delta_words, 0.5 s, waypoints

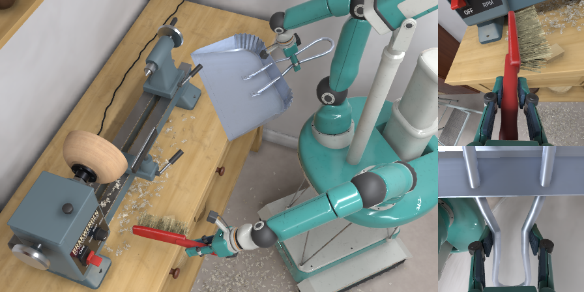R 270 1370 1340, 31 94 13, -36 -1 93, 54. L -83 1338 578, -83 55 8, 31 34 89, 21. Camera 1440, -1 82 57, 100 1 0

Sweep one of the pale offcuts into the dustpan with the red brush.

R right 0 tipaway 0 close 9 L left 10 down 74 near 7 tipaway 16 ccw 5 tipright 1 close 21
